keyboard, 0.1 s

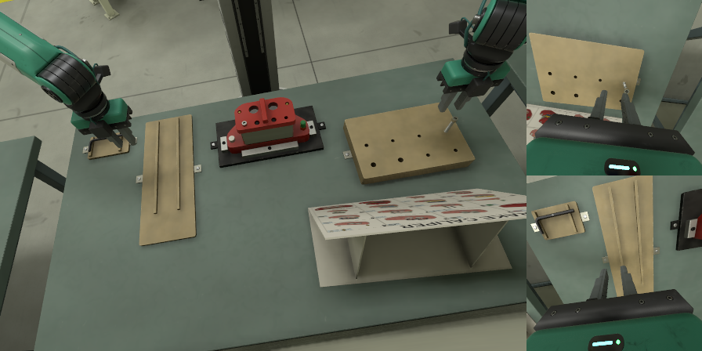R -412 588 417, 0 100 0, 99 0 13, 24. L 374 598 467, 0 100 1, 100 0 10, 27. Base. Camera 1541, -10 89 45, 99 11 0

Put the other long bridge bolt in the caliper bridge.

L> d9 f6 q1
